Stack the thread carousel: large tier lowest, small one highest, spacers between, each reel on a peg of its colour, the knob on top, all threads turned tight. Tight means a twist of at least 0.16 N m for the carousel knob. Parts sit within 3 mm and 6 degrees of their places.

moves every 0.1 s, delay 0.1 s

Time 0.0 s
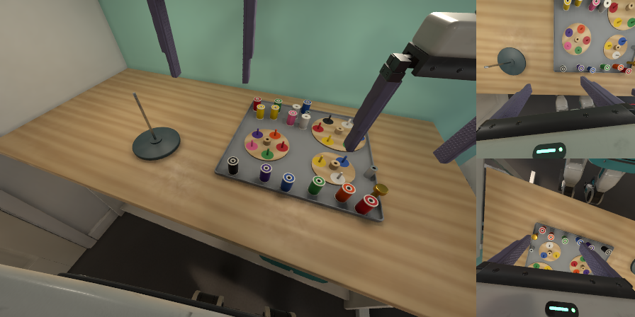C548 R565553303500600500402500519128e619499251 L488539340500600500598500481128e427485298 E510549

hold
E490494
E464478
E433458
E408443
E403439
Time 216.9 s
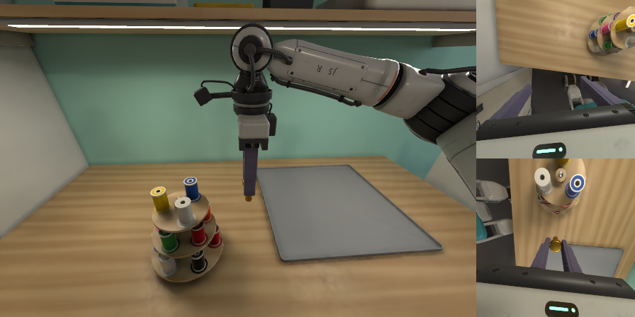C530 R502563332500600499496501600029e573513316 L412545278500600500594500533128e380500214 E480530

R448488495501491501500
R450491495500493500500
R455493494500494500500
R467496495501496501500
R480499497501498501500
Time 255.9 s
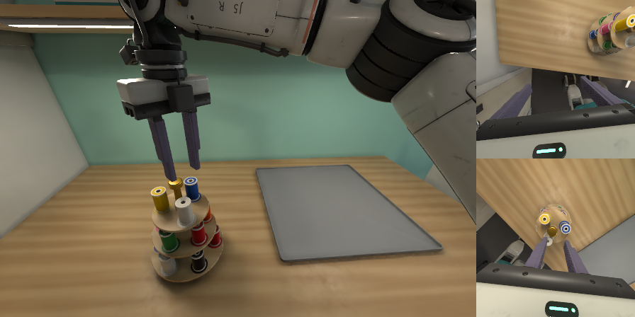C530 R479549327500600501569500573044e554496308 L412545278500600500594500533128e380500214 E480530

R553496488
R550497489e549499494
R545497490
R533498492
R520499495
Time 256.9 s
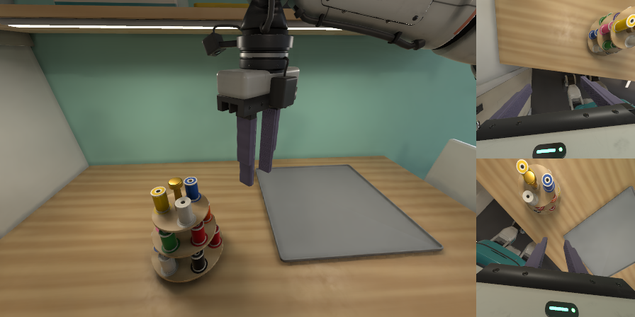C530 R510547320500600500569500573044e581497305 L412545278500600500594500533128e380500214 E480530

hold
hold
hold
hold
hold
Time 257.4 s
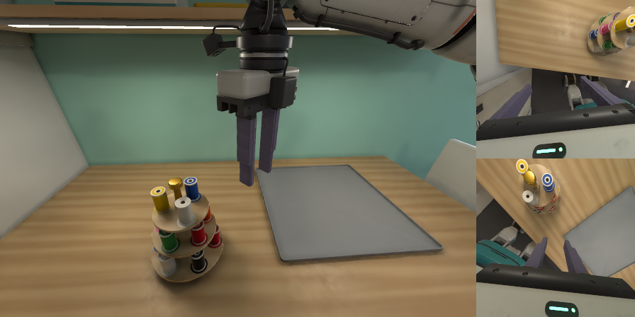C530 R510547320500600500569500573044e581497305 L412545278500600500594500533128e380500214 E480530

hold
hold
hold
hold
hold
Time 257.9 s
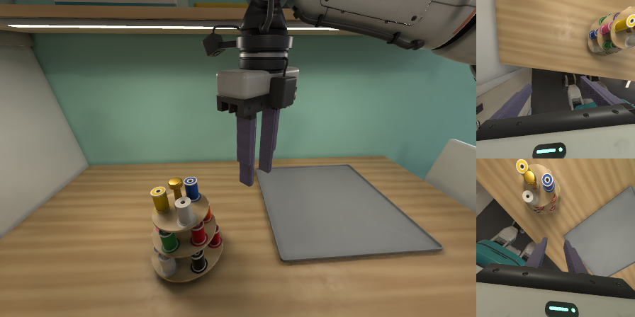C530 R510547320500600500569500573044e581497305 L412545278500600500594500533128e380500214 E480530

done
